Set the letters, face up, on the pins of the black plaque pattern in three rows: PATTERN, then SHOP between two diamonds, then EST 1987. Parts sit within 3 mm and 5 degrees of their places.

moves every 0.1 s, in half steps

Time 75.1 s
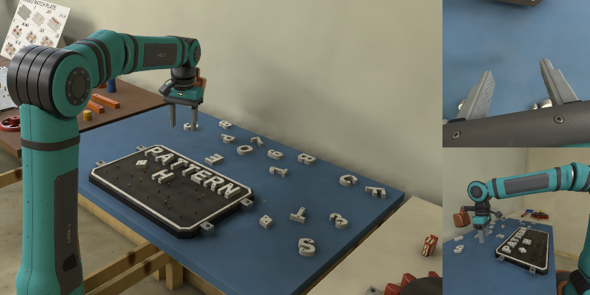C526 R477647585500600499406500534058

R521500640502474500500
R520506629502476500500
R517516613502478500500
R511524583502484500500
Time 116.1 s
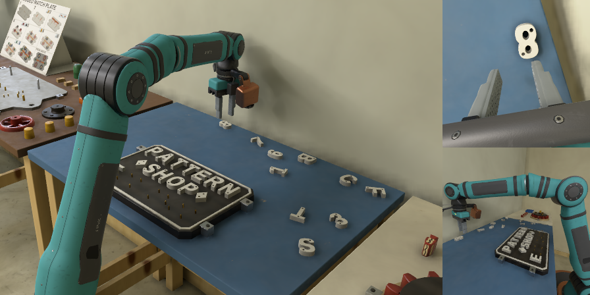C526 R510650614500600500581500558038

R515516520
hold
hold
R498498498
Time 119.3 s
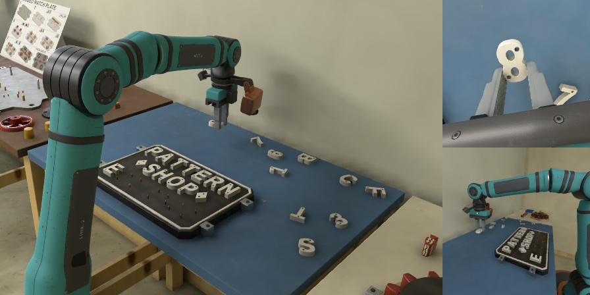C526 R505647584500600501548500588027

R465496360498442500500
R465498360498444498500
R464496358500444498500
R464496358500444500500
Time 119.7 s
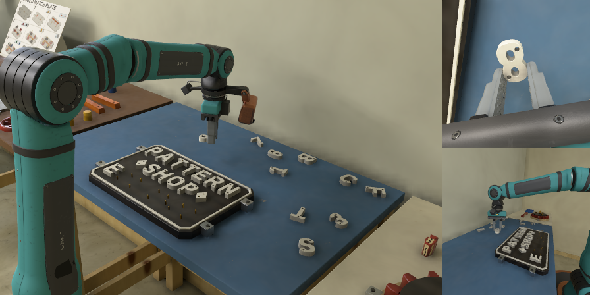C526 R499647559500600500514500599027

R463496360500444500500
R465498360498444500500
R465498360498444500500
R464498358500444500500
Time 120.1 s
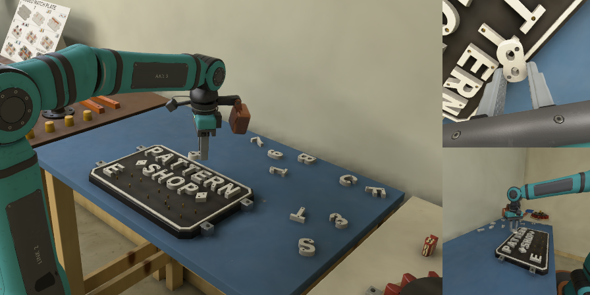C526 R493647536500600500483500599027

R464498358500444500500
R462498358500444498500
R465498361498444498500
R468504371498448498500
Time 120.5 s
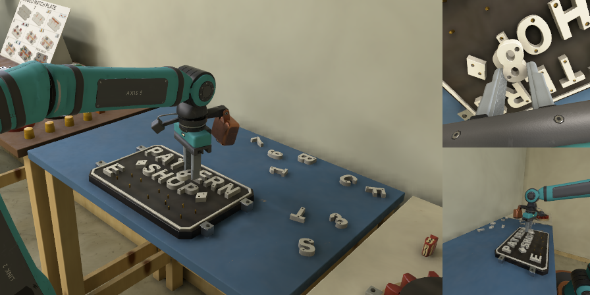C526 R487647511500600501450499587027

R472510387498454500500
R478516416498466500500
R486516445498478500500
R494512473
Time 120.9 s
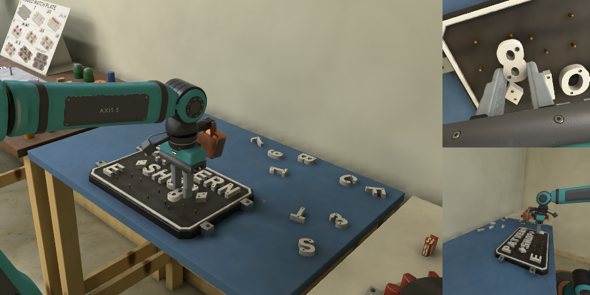C526 R482649492500600500429500570027

R498504488500496500500
hold
hold
hold
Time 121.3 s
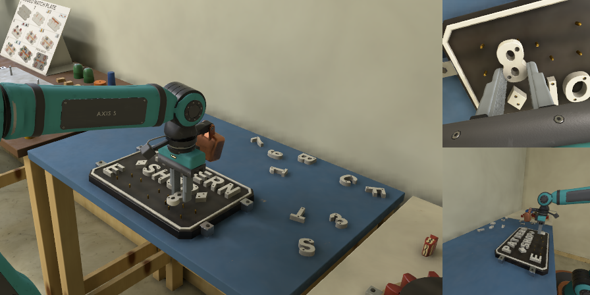C526 R482651490500600500427500568027

R498508498
R498518498500502500500
R498526498
R498526500
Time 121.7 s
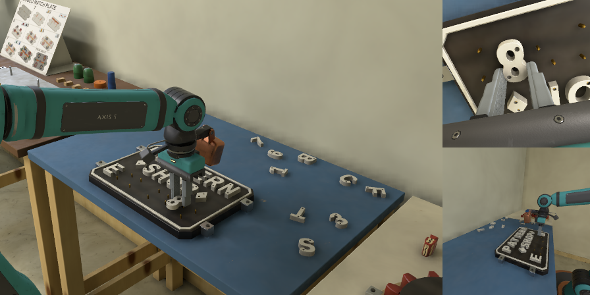C526 R481654490500600500427500569027

R500518500
R500510500500500500511
R500504498
hold
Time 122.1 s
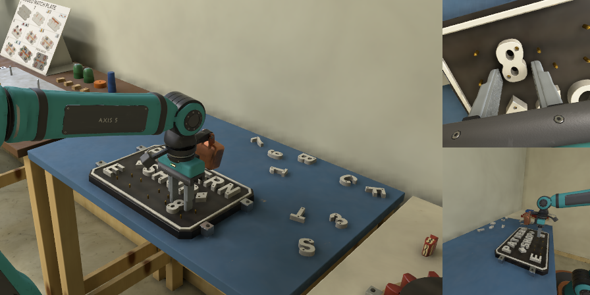C526 R482656490500600500427500569038

hold
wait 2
R500484498
R502468498
R511458492500504500500
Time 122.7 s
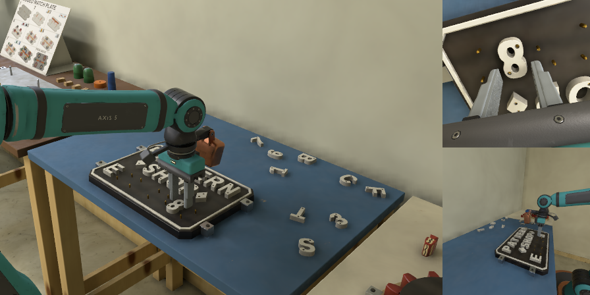C526 R482653490500600500427500569038

R524458487500510500500
R551468475500520500500
R578478465500528500520
R605488453500538500500
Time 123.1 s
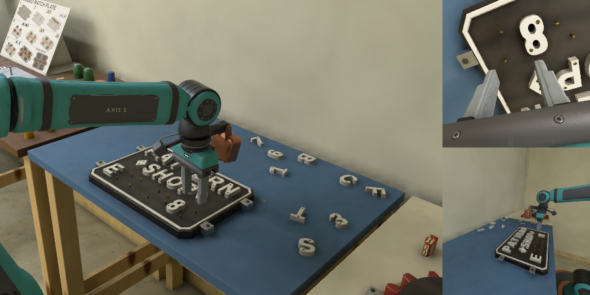C526 R492648485500600500437500578056

R620494447500544500500
R629498442500546498500
R631500440500546498500
R631500438498548498500
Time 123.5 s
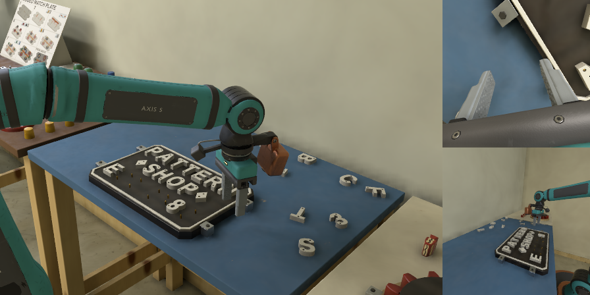C526 R515647476500600501462499592058

R631500440498548498500
R631498440498548498500
R629500440500546498500
R620508445500542500500
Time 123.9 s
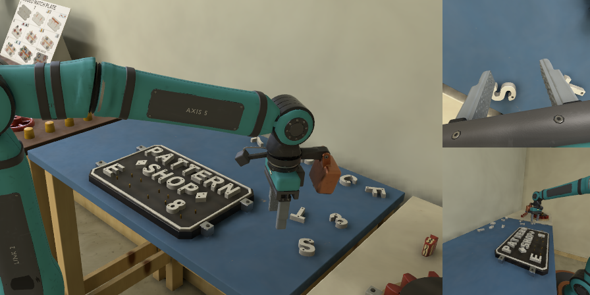C526 R538648465500600501491499600058

R604516451498538500500
R576524465498528498500
R549524477498520498500
R523516489
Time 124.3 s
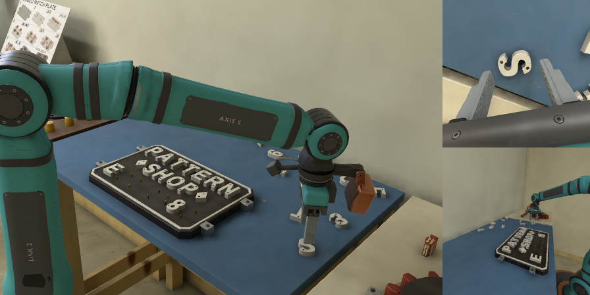C526 R551651459499600500507500600058

R509508495
hold
hold
hold
R496512499
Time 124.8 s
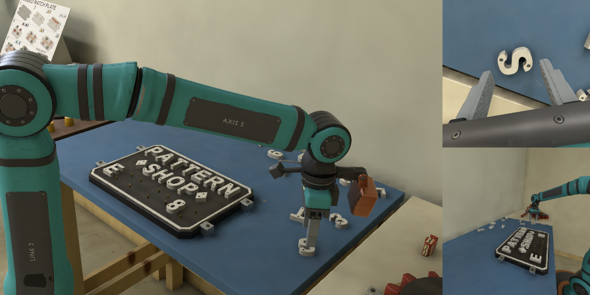C526 R552653459500600500508500600058

R495526497
R495536497
R495536497500502500500
R498528498
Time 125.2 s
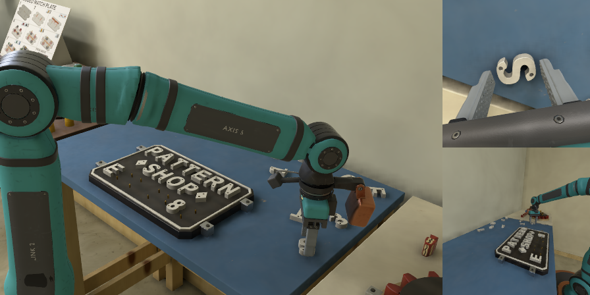C526 R552659458500600500509500600058

R498518498
hold
hold
hold
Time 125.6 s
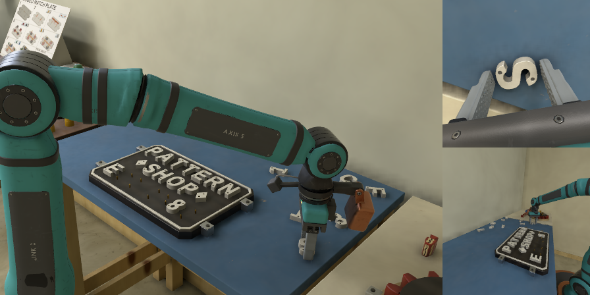C526 R552661458500600500509500600058

R498498500500500498482
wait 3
R498498498500500500491
hold
hold
R498480498
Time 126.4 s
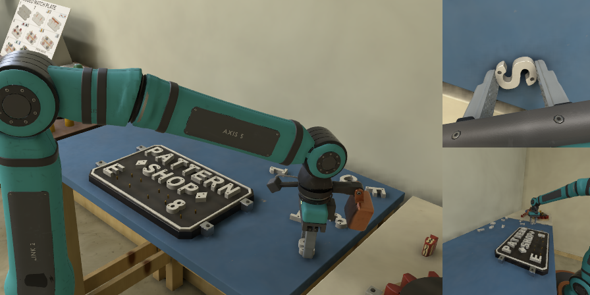C526 R552661459500600500509500600046

R496462501
R487442506502502500500
R470434514502504500500
R444438530500510500500
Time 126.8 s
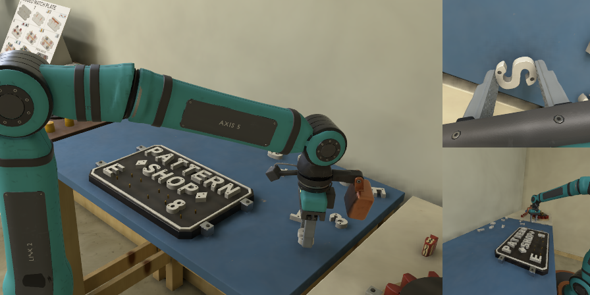C526 R550653460500600500510500599046

R415452546500514500500
R389472562500518500500
R374486570500520500500
R367496573500522502500
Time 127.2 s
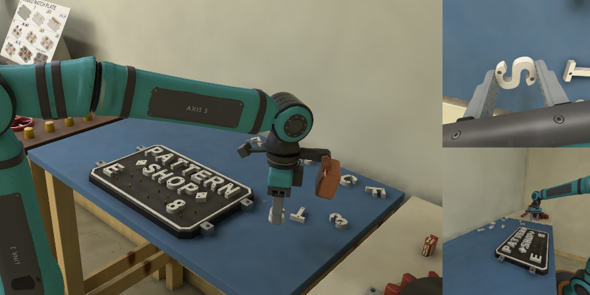C526 R536647468501600500519500598046

R365498575502524502500
R363500575502524502500
R363498575502524502500
R363498575502522502500
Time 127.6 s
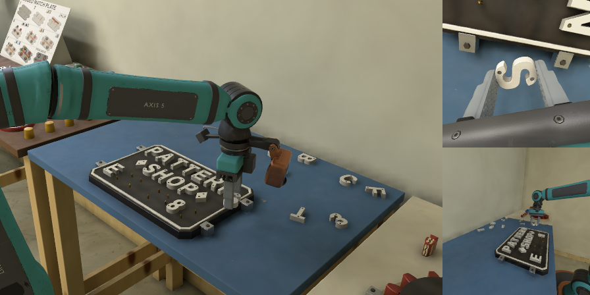C526 R508647483501600499535500594046

R365498575502522502500
R365498575502522502500
R369500573502522502500
R373500572502522502500
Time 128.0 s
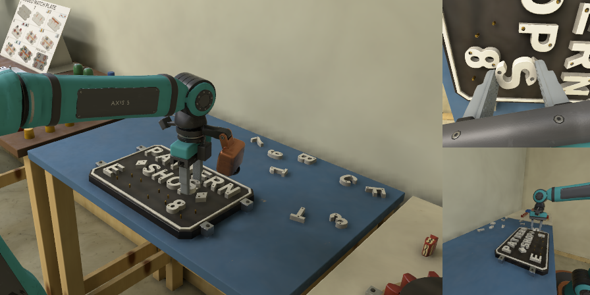C526 R484647497501600500547500588046

R374500570500522502500
R376498569500522502500
R380498567502520502500
R384500564502520502500
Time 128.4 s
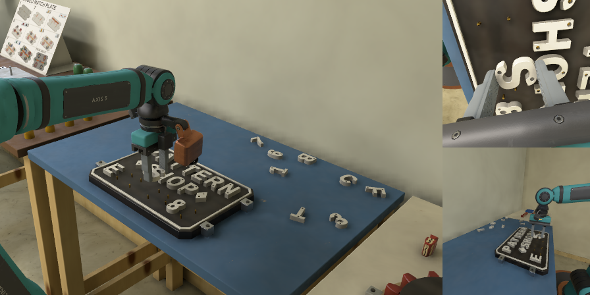C526 R462647509501600499559500581046

R389508562503518504500
R404514554501516504500
R431518540500512502500
R457516526500508502500
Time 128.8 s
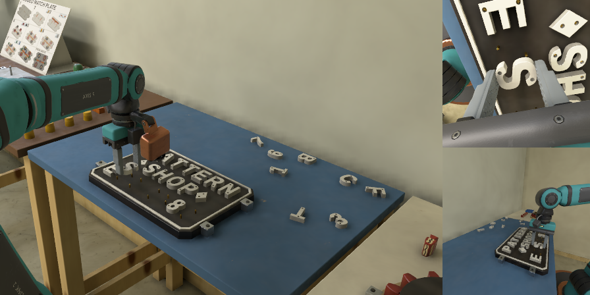C526 R445649519501600499567500574046

hold
hold
hold
hold
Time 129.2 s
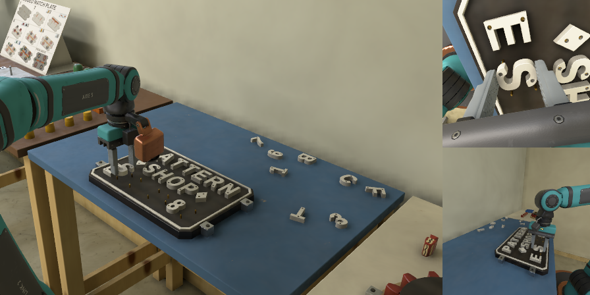C526 R442650520500600500568500573046

R498506500
R496512503
R496518503
R498518500
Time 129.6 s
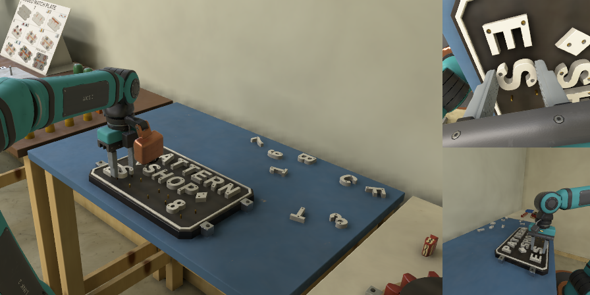C526 R442653521500600500568500573046

R500516500502498500500
R500514498
R500510498
R500508498500500500512
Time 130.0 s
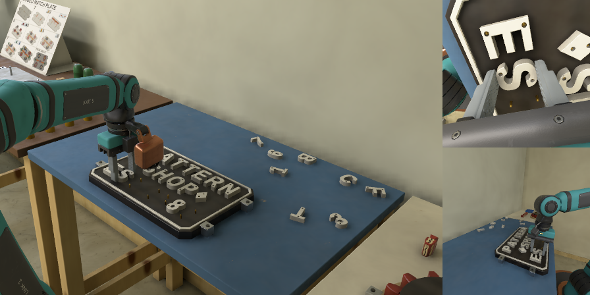C526 R442656521500600500567500574046

hold
hold
hold
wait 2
R498482498
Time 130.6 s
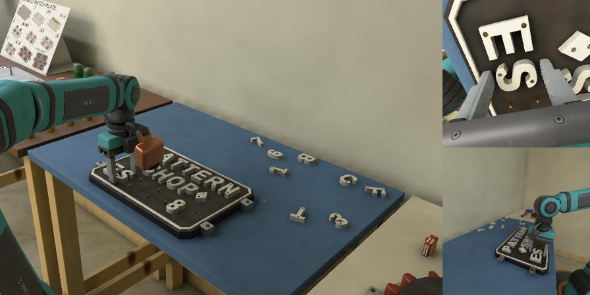C526 R442656521500600500567500574058

R500468498
R511458494
R527460490500498500500
R554468482500496500500
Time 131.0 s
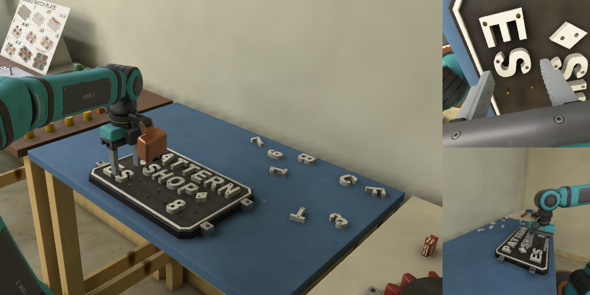C526 R444650520500600500567500574058

R581478475500494500500
R609488467500494500500
R626494462500492498500
R636498461500492498500
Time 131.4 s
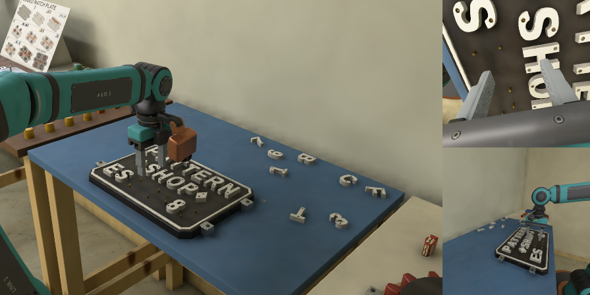C526 R464647515499600500564500577058

R638500459500490498500
R638500459500490498500
R638500459500490498500
R640500459497492496500
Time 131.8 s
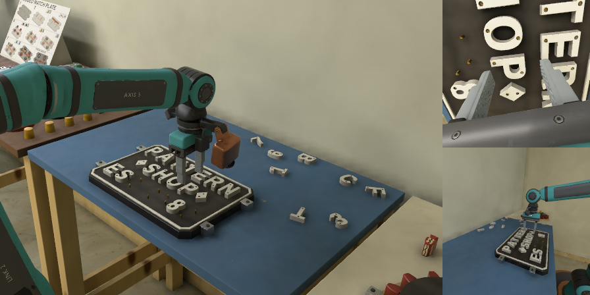C526 R486647509499600501559500581058

R640498459497492496500
R640498459498490498500
R638498459500490498500
R638500459500490498500
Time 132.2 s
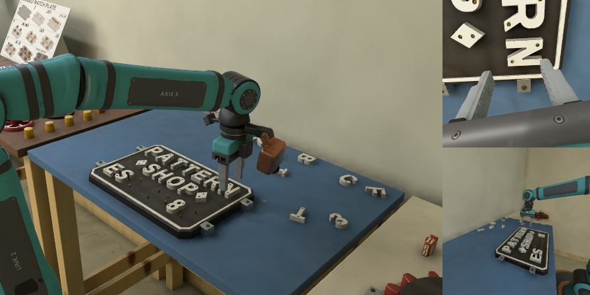C526 R514647501499600500554500584058

R638500459500490498500
R638498459500490498500
R636500459500492498500
R624508463500492498500
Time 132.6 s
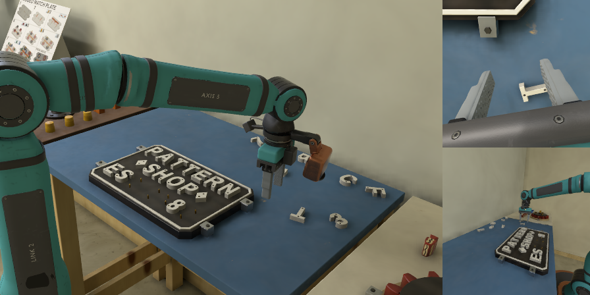C526 R539648494499600501549500587058

R609516467498492498500
R582524477
R554524484
R525516492500498498500
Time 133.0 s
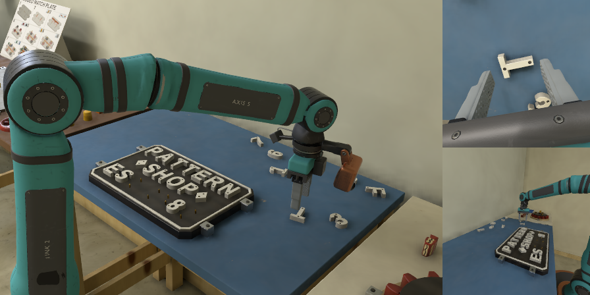C526 R553652490499600500546501589058

R509506495
hold
R498498498
hold
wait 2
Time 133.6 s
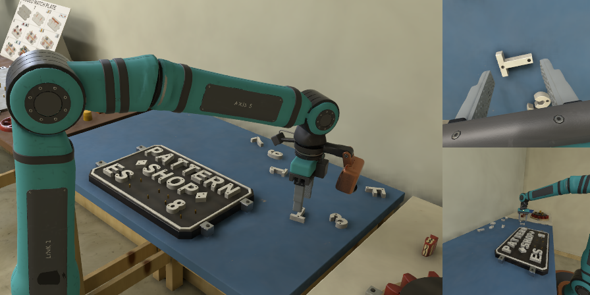C526 R554653490500600500546500589058

R498512498
R496526499
R496536499
R496536499
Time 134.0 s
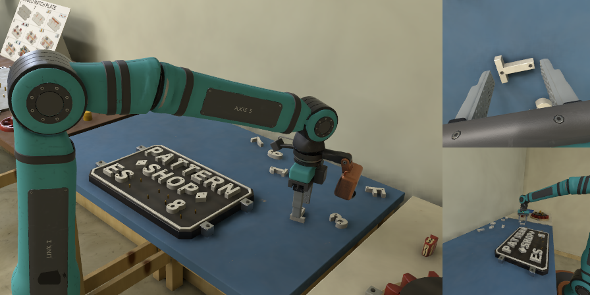C526 R553658490500600500546500589058

R498528498
R498518500
hold
hold
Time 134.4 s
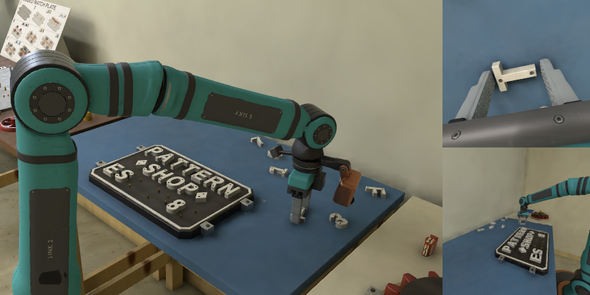C526 R553661490500600500546500589058

R498498498
R498498498500500500481
hold
hold
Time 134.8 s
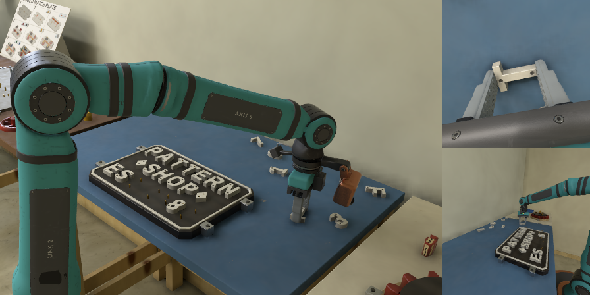C526 R553661490500600500546500589047

hold
hold
R498498498500500500490
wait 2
R498480498
R496462499500498500500
R486442502500490498500
R471434506500478498500
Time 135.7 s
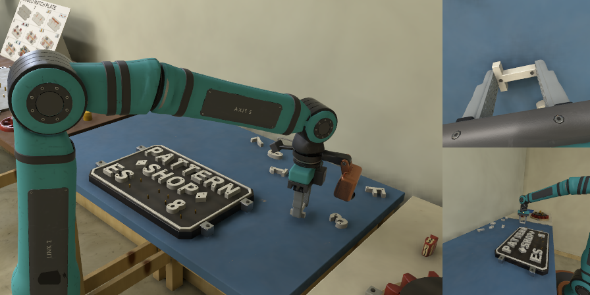C526 R553657490499600500545501589047

R439438512500454500500
R412452518500432500500
R384472526500410500500
R369486528502396500500
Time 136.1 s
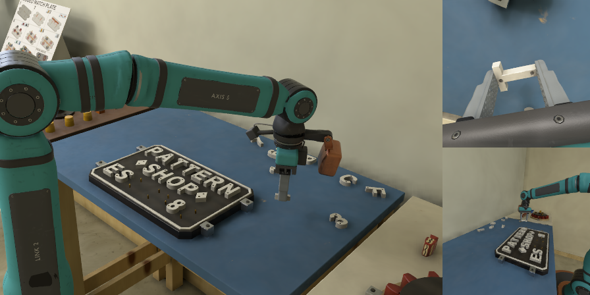C526 R539647493501600499508501600047

R359496529500388502500
R357498530500386502500
R357498532500386502500
R357498532502388502500
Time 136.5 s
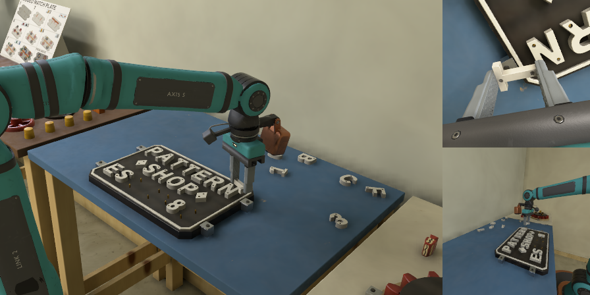C526 R514647499501600499441501581047

R357498530500388502500
R357498530500386502500
R357498530500386502500
R357498532500386502500
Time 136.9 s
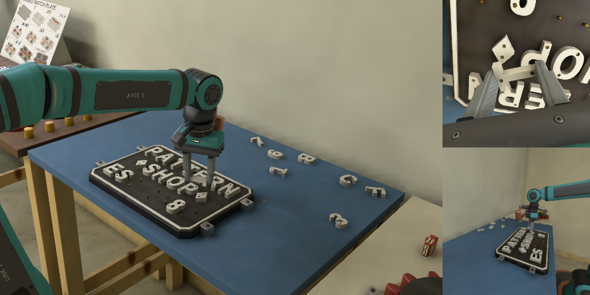C526 R488647504501600499402501522047

R357498532500386502500
R359500531501388504500
R369504528501396504500
R386512524501410504500
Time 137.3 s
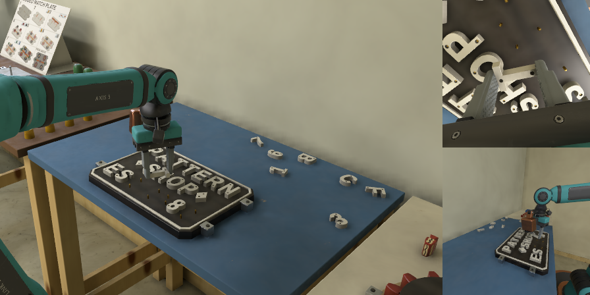C526 R466647509501600499408501461047

R416516518500432502500
R443518512500456502500
R471512506500478502500
hold
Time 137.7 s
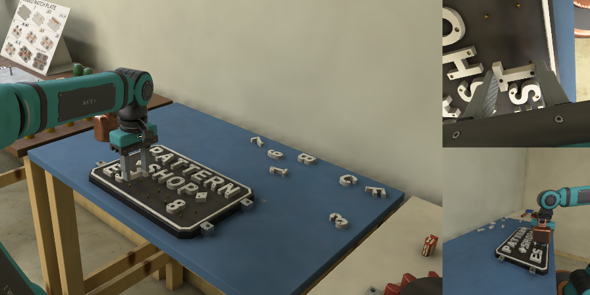C526 R451650512501600500431500427047

R496500501
hold
hold
R502508498500498500500
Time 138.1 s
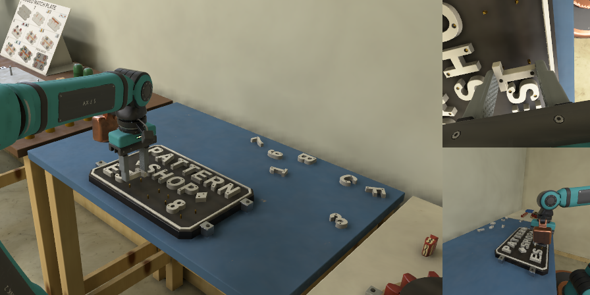C526 R451650513500600500432500427047

R502518498
R502526498
R500526498
R500518500
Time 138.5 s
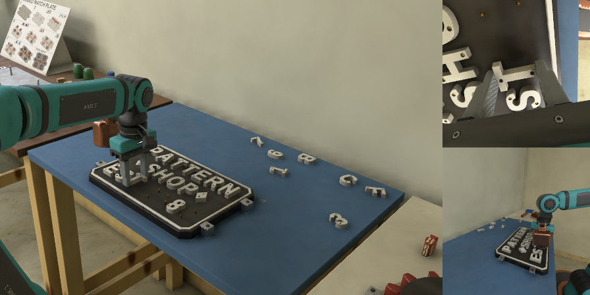C526 R451654513500600500432500426047

R500510500502500500511
R500504498
hold
hold
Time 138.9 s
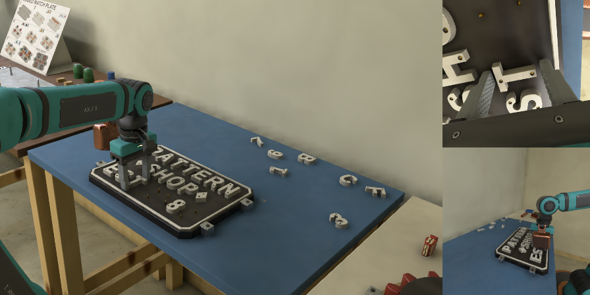C526 R451656513500600500432500426058

hold
hold
R498482500
R500468500
R512458502500506500500
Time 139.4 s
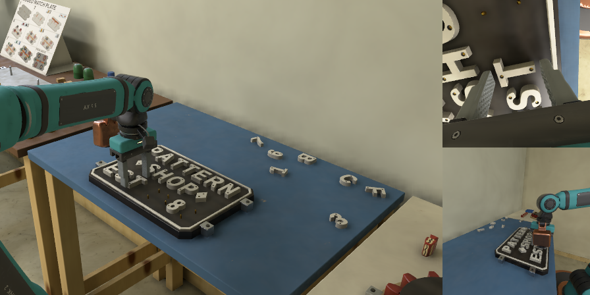C526 R451653513500600500432500426058

R529460508500512500500
R561468518500524500500
R591478528500536500500
R620490538500548500500
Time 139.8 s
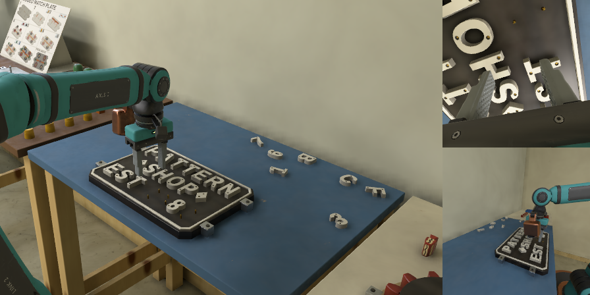C526 R463648517500600501421500439058

R637496544500554500500
R648498546498558498500
R652498546500558498500
R652498546500560498500
